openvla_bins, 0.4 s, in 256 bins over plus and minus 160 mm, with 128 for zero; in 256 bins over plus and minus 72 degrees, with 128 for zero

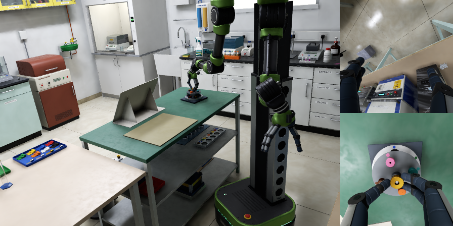R 202 -219 2487, 10 93 36, 69 20 -70, 21, tips 0 -20 144, 12 18 146, -12 18 146. L 437 137 1115, -4 100 2, 98 3 18, 126, tips 0 75 145, 12 -74 147, -12 -74 147. Base. Camera 848, -9 -92 -37

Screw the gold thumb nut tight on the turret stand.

128 128 127 121 60 101 51 128 127 128 128 129 128 128 130 128 128 128 128 128 128 128 255 128 128 128 128 128 128 128 128 128 128 128 128
